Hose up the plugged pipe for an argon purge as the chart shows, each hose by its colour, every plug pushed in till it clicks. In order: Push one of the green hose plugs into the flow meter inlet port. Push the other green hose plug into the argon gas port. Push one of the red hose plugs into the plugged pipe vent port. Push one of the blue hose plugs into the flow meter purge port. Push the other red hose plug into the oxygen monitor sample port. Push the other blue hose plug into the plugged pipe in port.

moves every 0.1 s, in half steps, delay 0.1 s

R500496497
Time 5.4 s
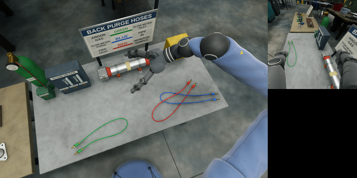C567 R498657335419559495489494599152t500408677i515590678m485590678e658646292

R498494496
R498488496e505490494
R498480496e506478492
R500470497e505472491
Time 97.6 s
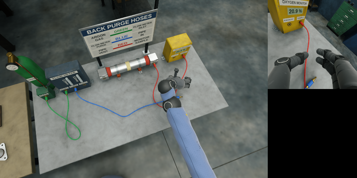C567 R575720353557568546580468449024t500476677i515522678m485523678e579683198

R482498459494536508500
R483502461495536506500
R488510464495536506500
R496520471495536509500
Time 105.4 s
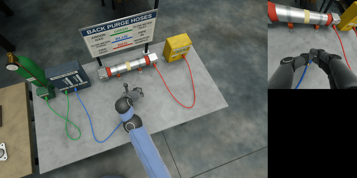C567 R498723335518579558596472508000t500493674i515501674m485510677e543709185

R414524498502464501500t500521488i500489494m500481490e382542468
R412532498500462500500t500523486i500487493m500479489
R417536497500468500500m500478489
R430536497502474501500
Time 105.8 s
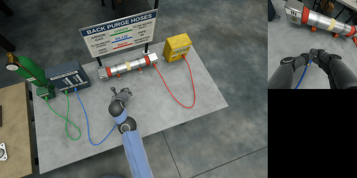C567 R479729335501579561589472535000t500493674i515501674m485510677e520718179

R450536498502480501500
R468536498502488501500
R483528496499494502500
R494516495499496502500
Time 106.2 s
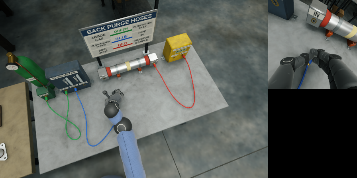C567 R467738335492579561583472547000t500493674i515501674m485510677e514719177

R497508497t500520488i500489494m500481490
Rt500515492i500492496m500485493
Rt500512494i500495498m500488495
Rt500508496i500497499m500491496
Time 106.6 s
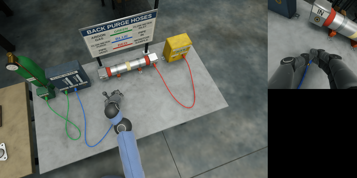C567 R466739335490579561583472549000t500493673i515501674m485509676e512720176

Rt500505498i500499500m500493498
R500500497t500502498i500502500m500496498
R500494497t500494501i500509502m500503500
R500490497t500487502i500516503m500510501
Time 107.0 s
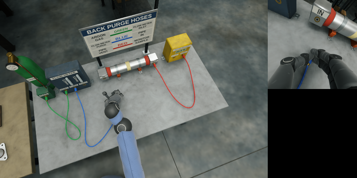C567 R466739335490579561583472549000t500493674i515503675m485509677e511720176

R500484497t500486503i500516503m500512502
R499484494507502501500i500511502e547490497
R499490489517502501500e607476486
R498492483526502503500e630466477
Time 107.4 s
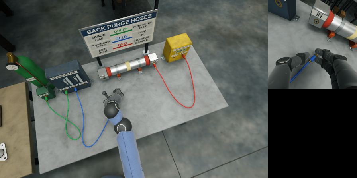C567 R466737335491578562583472548017t500479676i515519678m485519678e514719176

R496492479532502505500
R496496476537502505500
R495498475540504504500
R496500476537504505500e515494443
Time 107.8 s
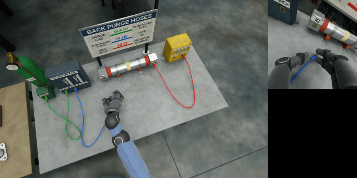C567 R465736331489562577585465540020t500478676i515521678m485520678e537713169

R498504477536504503500e502498447
R499504482532504502500
R499502486524504502500
R498500490516502503500
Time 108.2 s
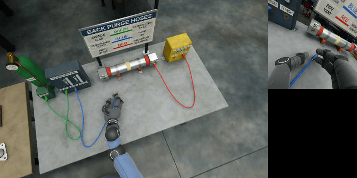C567 R465737328490541591586459528020t500478676i515521678m485520678e538712158

hold
R500498497503500500500
hold
hold
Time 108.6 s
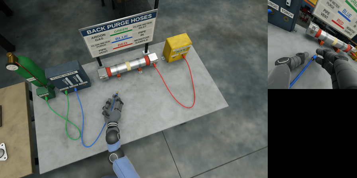C567 R464737327490535593587458525020t500478676i515521678m485520678e537712155

hold
hold
R497498497
hold
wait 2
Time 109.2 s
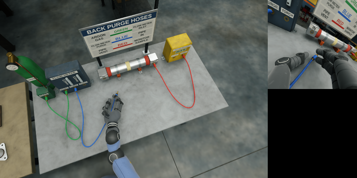C567 R464737327490534593587457525020t500478676i515521678m485520678e536712155

R502498501500506500500
R501498506500516500500
R498496509500520500500
R498496509500520500500
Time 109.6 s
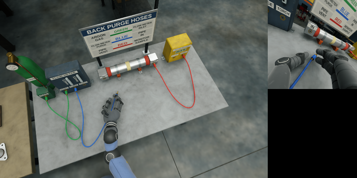C567 R465737328497534594589458518020t500478676i515521678m485520678e531714155

R501496508501522498500
R502498507501522498500
R501498508500520500500
R501498508500522500500e431514519
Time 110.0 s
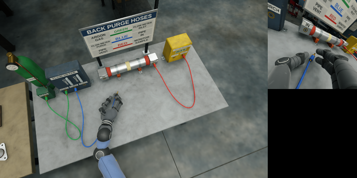C567 R465737330511534593590458505020t500478676i515521678m485520678e515719156

R501496508500522500500
R501498508498522499500
R501498508498522499500
R499500507501518498500
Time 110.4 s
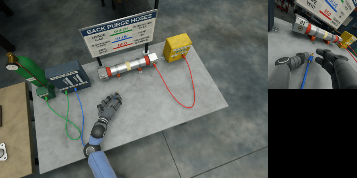C567 R466737333525535590590458491020t500478676i515521678m485520678e500721159

R499504504501514498500
R500506503500508500500
R500506500
R501508498
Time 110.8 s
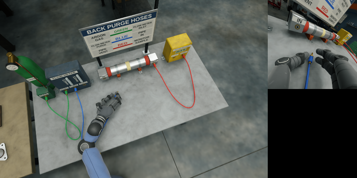C567 R466739334533534588589457483020t500478676i515521678m485520678e490722162

R500508497
R498506499
R498504499
hold
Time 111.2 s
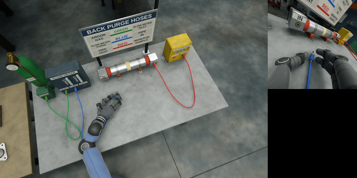C567 R467741334533534588589457483020t500478676i515521678m485520678e490722162

R500500497
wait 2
R500504497t500504500i500495500m500495500
R500506497
R500508497t500503501i500495500m500495500
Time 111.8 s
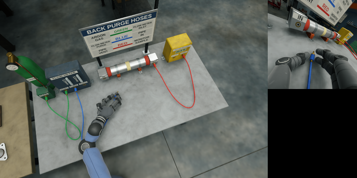C567 R466742334533534588589458483015t500481676i515519678m485518678e490722162

Rt500503501i500495500m500495500
R503506497t500503501i500495500m500499500
Rt500498501i500495500
Ri500495500m500500499
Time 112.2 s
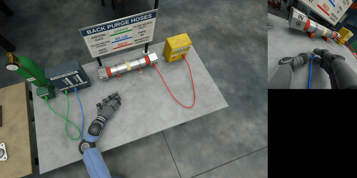C567 R466742334533534588589458483006t500486676i515513678m485517679e490722162

Ri500495500
Rt500502500i500499499m500496499
Rt500508497i500496497m500492497
Rt500513495i500493496m500488496
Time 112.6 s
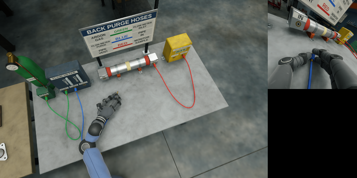C567 R466742334532534588589458483003t500487676i515508677m485517678e490722162

Ri500493496m500487495
Ri500495498m500486495
Rt500515492i500492496m500481492
R500500497t500525486i500485493m500473488
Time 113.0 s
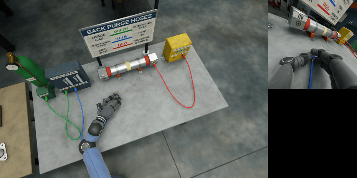C567 R466742334533535588589458483000t500490675i515503674m485517678e490722162

R500498497t500525485i500485492m500472487
R503492497501496498500t500524486
R503482497501490498500m500471487
R500470497501484498500t500523487i500488493m500472487
